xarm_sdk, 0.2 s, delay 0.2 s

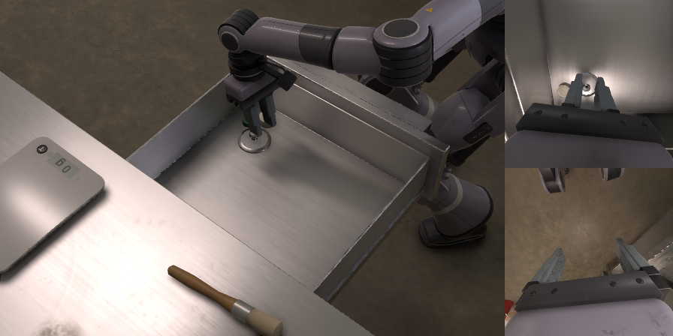R 341 2 863, 0 0 -100, 0 100 0, 94. L 490 320 745, -13 15 -98, 81 59 -2, 25. Camera 531 1201 1716, -1 -62 -78, -100 8 -5
right.set_servo_cartesian([341.4, 2.3, 863.1, 180.0, 0.0, -180.0])
right.set_gripper_position(850)
left.set_servo_cartesian([489.7, 319.8, 744.8, -179.0, -11.3, 125.8])
left.set_gripper_position(229)

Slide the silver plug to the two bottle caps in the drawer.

right.set_servo_cartesian([341.4, 2.3, 863.2, 180.0, 0.0, -180.0])
left.set_servo_cartesian([476.1, 311.0, 826.0, -179.0, -6.5, 125.8])
left.set_gripper_position(842)
